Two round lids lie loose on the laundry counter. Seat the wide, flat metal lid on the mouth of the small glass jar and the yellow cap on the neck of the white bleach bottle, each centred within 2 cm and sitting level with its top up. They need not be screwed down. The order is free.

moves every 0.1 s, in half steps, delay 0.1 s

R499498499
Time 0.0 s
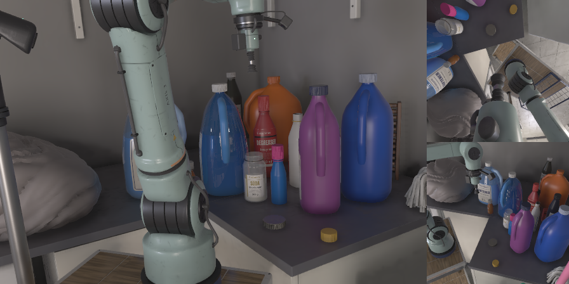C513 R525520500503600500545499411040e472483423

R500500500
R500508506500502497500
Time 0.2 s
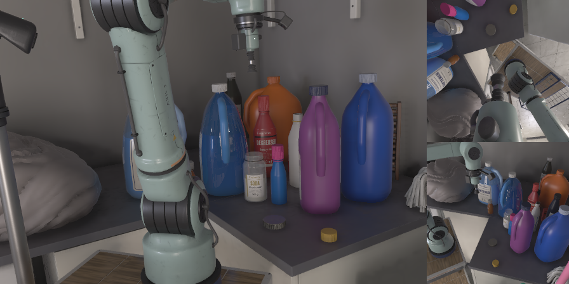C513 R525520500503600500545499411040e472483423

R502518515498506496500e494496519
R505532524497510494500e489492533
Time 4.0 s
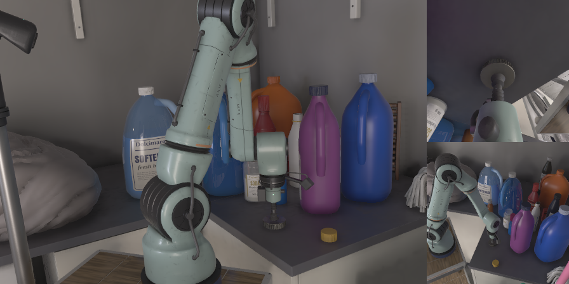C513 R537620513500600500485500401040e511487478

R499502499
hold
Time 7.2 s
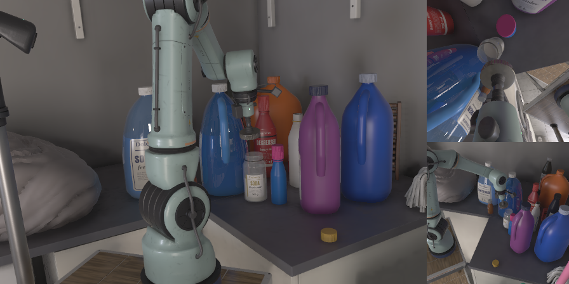C513 R527567554507599515535511407000e488480468

R510522536483488506500
R504520517487494505500
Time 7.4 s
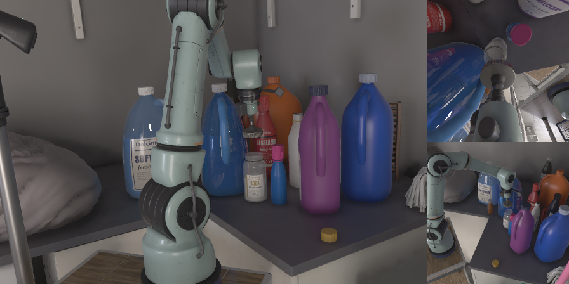C513 R529569560503600506541505409000e497482476

R500514506493496505500
R500506500
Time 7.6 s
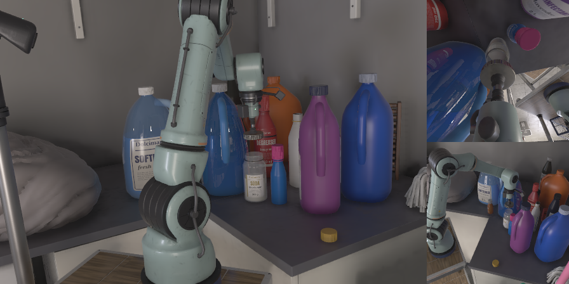C513 R530572563500600501543501410000e501484480

hold
hold
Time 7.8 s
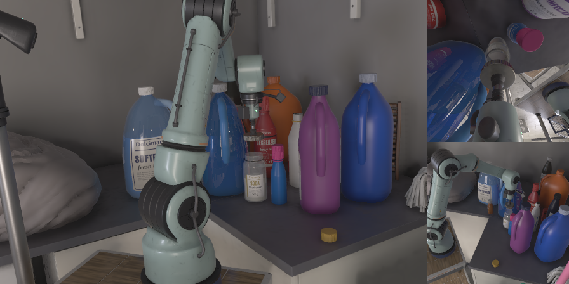C513 R530573563499600500544500410000e502485481

hold
R499510499
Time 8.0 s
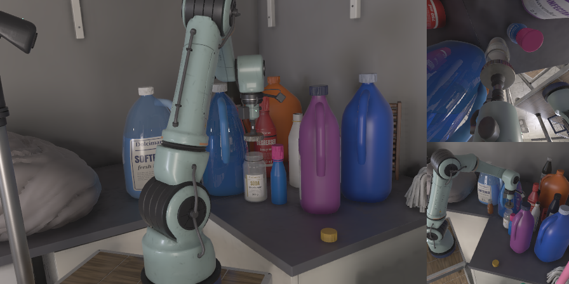C513 R530573563499600500544500410000e502485481

R497522500
R497530500
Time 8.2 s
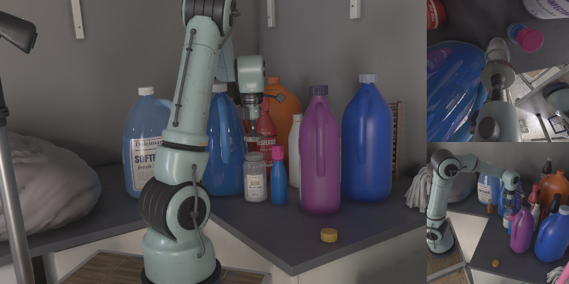C513 R530574563499600500544500410000e503485481

R496534499e516506509
R497530497
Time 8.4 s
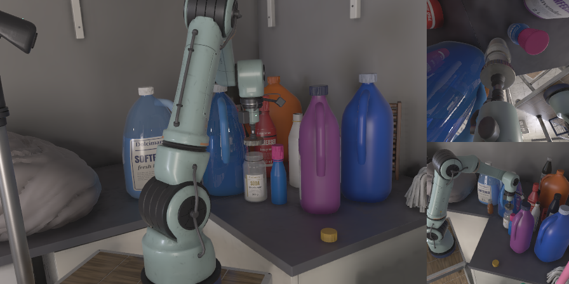C513 R530577563499600500544500410000e504486482

R499522499
R497516500
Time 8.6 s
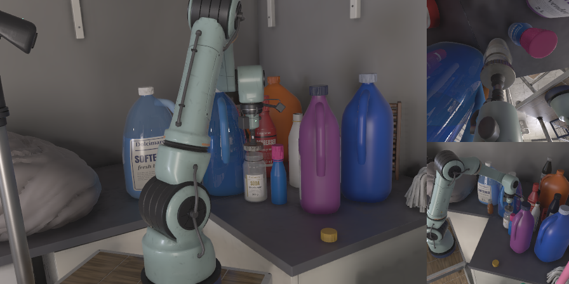C513 R529581563499600500544500410000e505486483

R499512499
R500510497
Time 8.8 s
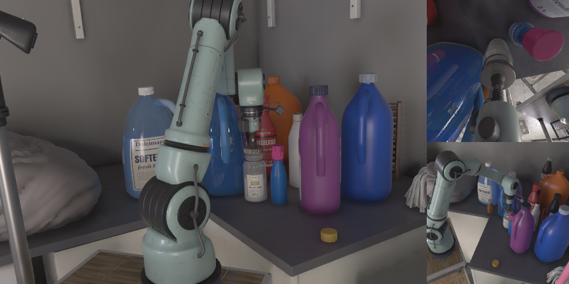C513 R529583563499600500544500410000e506487484

R501510499
R500510500
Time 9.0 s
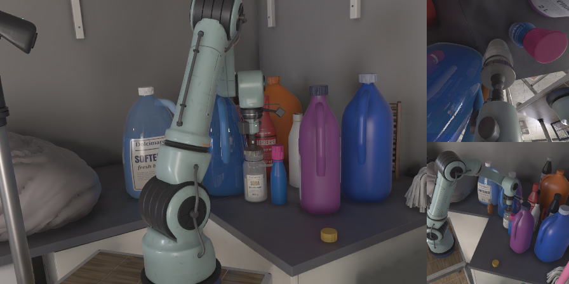C513 R529584563499600500544500410000e506487485

R499510499500500497530
R499508499
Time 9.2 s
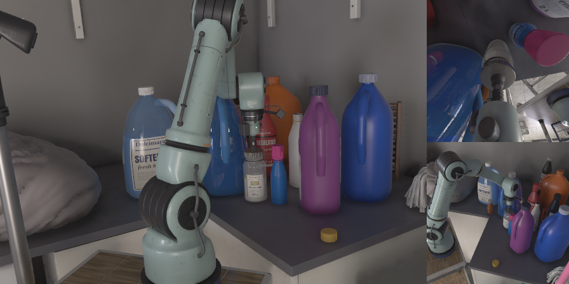C513 R529585563499600500544500410000e507487485

R499506499500500500500
hold
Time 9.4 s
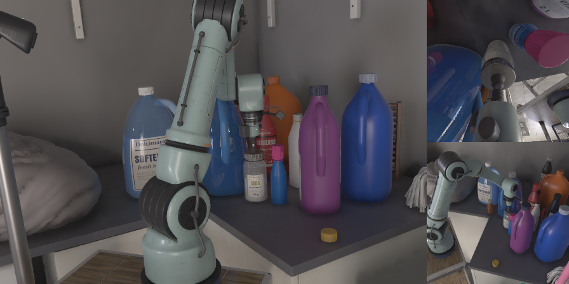C513 R529586563501600500544500410000e507488486

hold
hold
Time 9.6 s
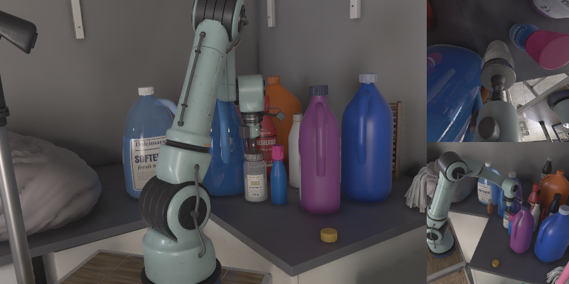C513 R530587563500600500544500410040e507488486

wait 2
R499490499
R499480499
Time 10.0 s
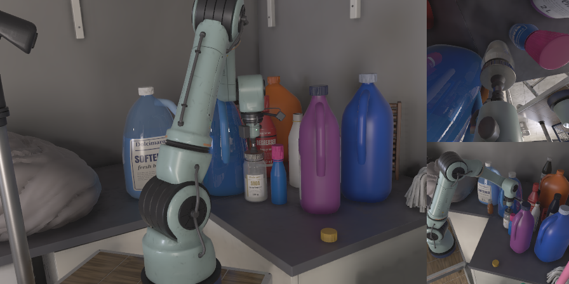C513 R529587563500600500544500410040e507488486

R495474493506504497500
R492468485511506494500
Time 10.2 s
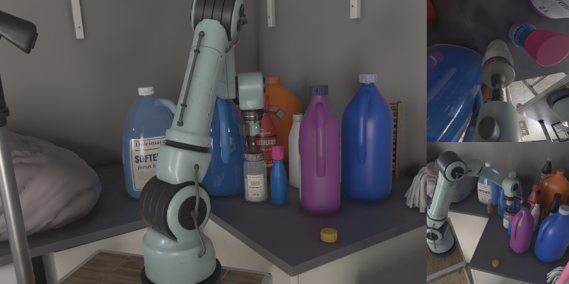C513 R529585563500600501544500410040e507487485

R484462464518510492500
R475458445525516490500
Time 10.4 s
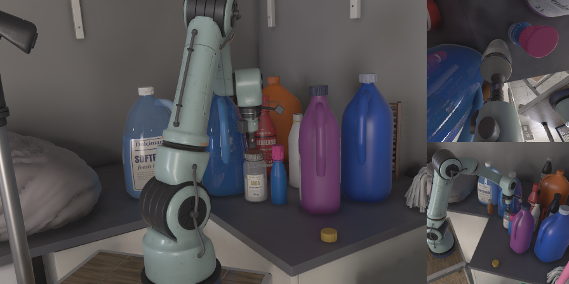C513 R528581561503600506541504409040e503485482

R470460426528518490500
R472470415528520490500
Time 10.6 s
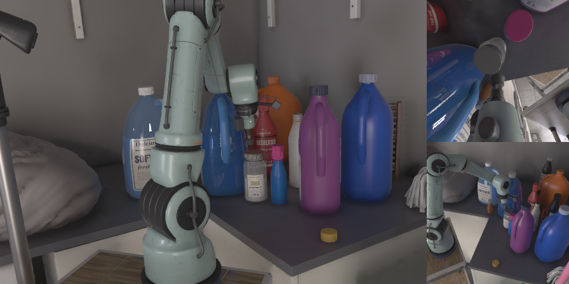C513 R525577554507598516535512407040e494481473

R480484406528520490500
R492494401526520489500
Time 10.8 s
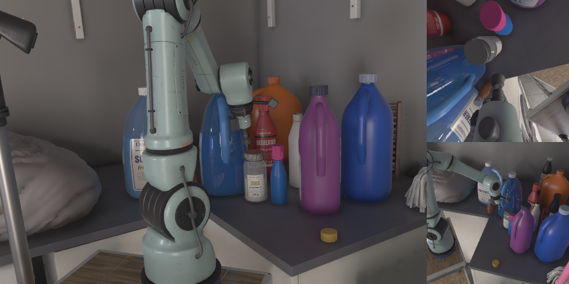C513 R523574544513596526529521407040e481479463

R512506400521522489500
R528518407515522489500
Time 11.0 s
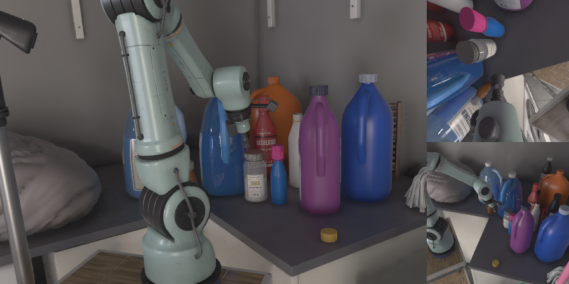C513 R523574533519592534522530407040e468479454

R533522428509518490500
R534520447504514493500
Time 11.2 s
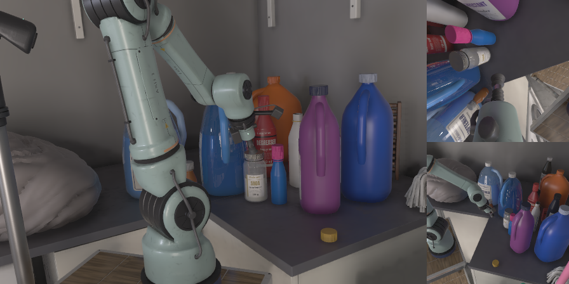C513 R527577524526589537516534407040e462480449

R535520456501512496500e490500520
R542524451496516499500e496500540
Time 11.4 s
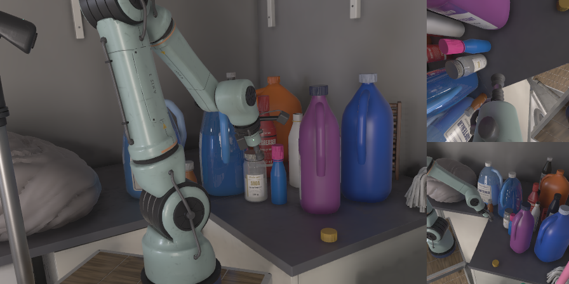C513 R531579519529588537512535407040e461480449

R557532441490520502500e521496549
R566538436485522508500e552494544
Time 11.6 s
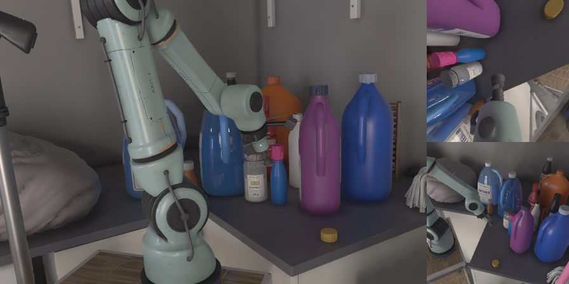C513 R536582513532589533506533406040e460480453

R569538436482522514500e578492533
R569538439484522518500
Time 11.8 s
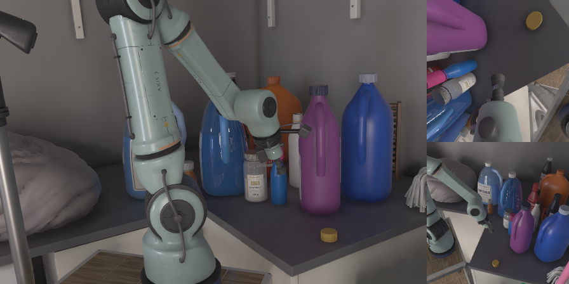C513 R544587506530592524497527404040e466479458

R569542441484522521500
R565544446484520523500
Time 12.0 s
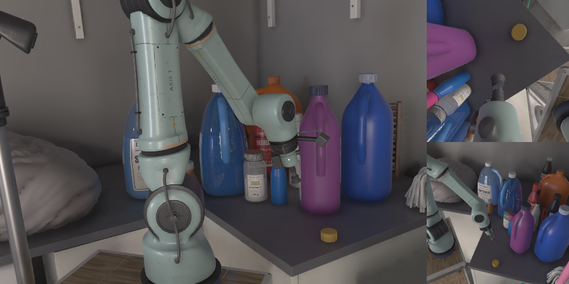C513 R552591499525595516487520403040e476478460

R560546452484520526500
R549546461486518525500
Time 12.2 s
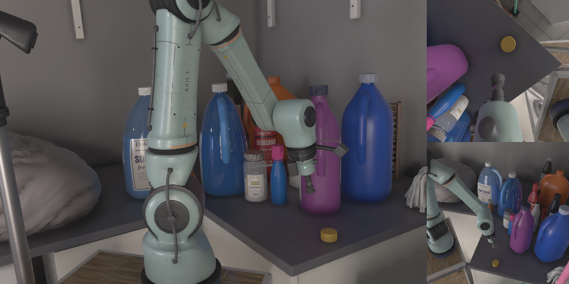C513 R559597494516598509478513403040e490479460

R535546470490514520500
R522538482494510516500
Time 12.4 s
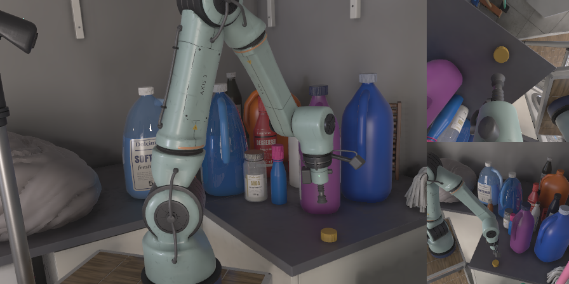C513 R565602490507600503471505405040e503481459

R508526491496506510500
R500514497497504506500
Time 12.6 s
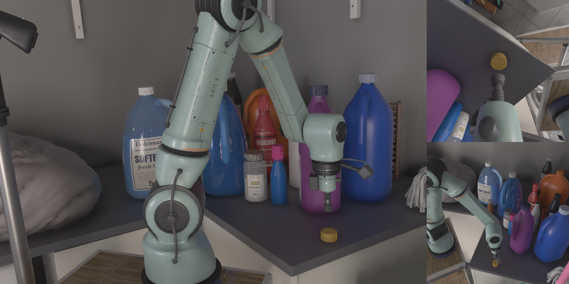C513 R567606488502600501467501405040e511484459

hold
hold
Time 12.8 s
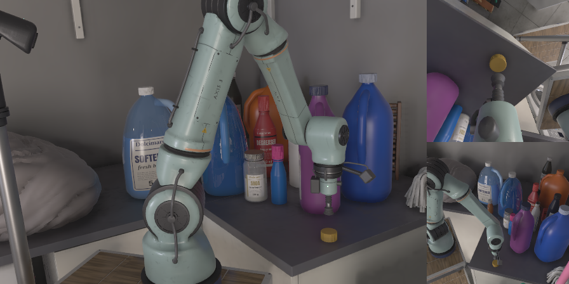C513 R567608488500600500466500406040e514485459

hold
hold
R499510499
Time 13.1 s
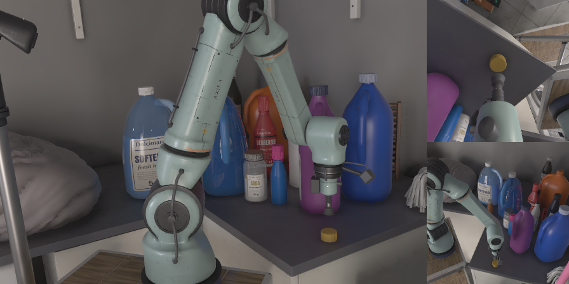C513 R567608488500600500466500406040e514485459

R499522499
R499530499
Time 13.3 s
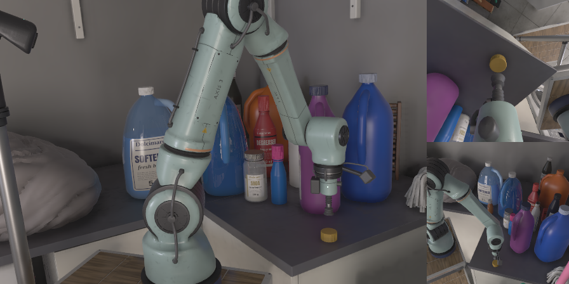C513 R567609488500600500466500406040e515485459

R496534499
R497528497
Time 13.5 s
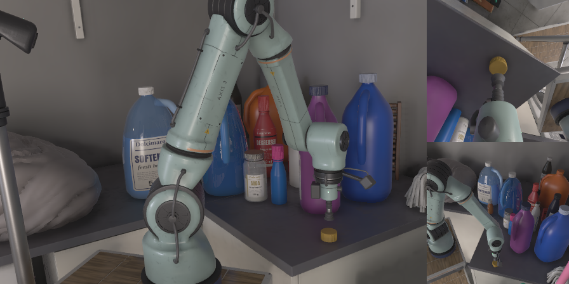C513 R567612488500600500466500406040e518486460

R499522499
R499516499
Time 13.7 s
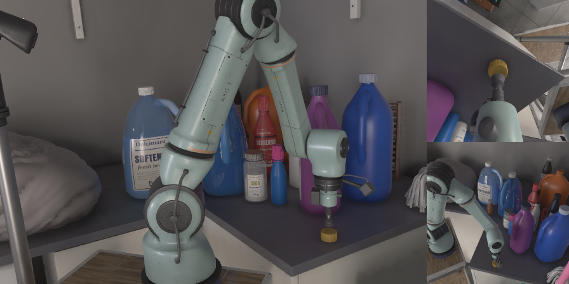C513 R567616488500600500466500406040e521488461

R497512500500500500460
R497508497
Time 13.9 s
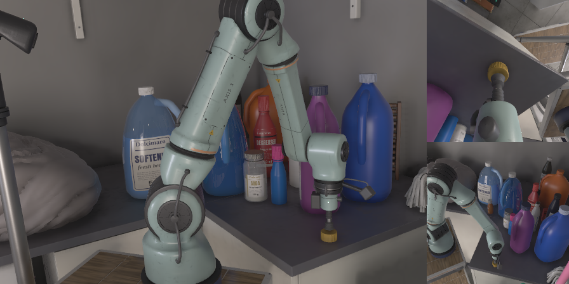C513 R567618488500600500466500406040e523489462

R499506499
hold
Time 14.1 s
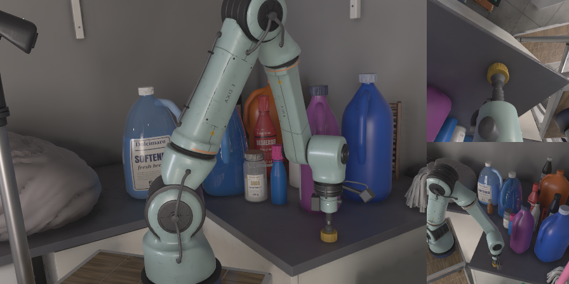C513 R567619488500600500466500406040e524489462

hold
R499494499
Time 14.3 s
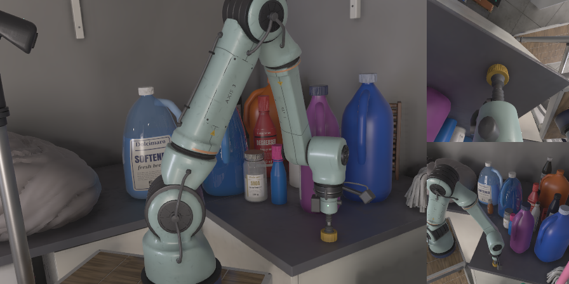C513 R567620488500600500466500406000e524489462

R499486499e494496486
R499474499
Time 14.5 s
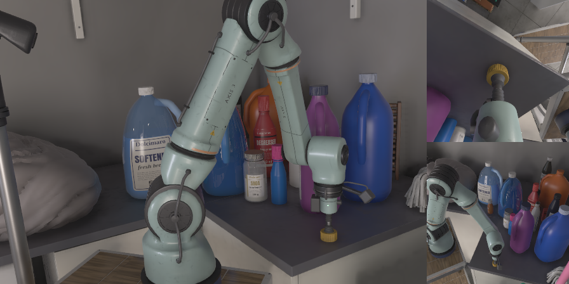C513 R567619488500600500466500406000e524489462

R499462499
R499452499
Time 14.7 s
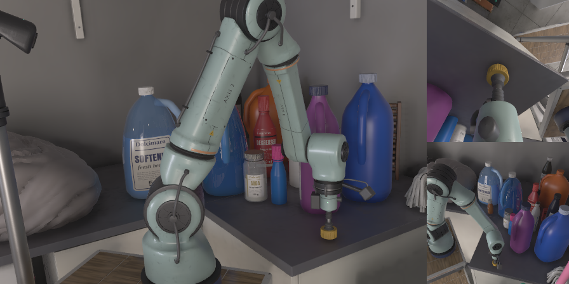C513 R567617488500600500466500406000e522488460

R499446499
R499454499
